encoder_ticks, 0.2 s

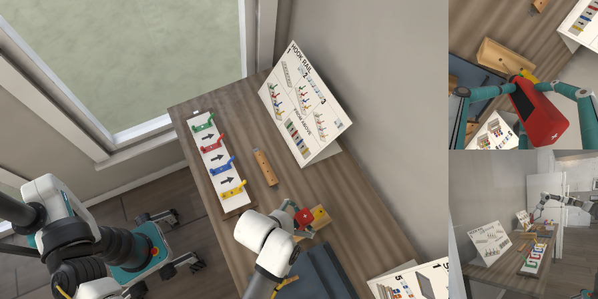R joints 120 70 -99 98 -97 76 -151, 647 -375 241, 52 -4 -85, 85 0 52, 39, tips 0 -21 198, 21 15 198, -26 15 199. Torso joints 276. Base. Camera 429 -459 1176, 15 40 -90, 85 -51 -9
3419,2840,922,3161,944,2918,335,39,0,-21,198,21,15,198,-26,15,199,276,0,0,2048

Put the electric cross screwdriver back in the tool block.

3422,2844,909,3168,940,2907,340,24,1,0,192,-35,-5,169,34,-5,169,276,0,0,2048
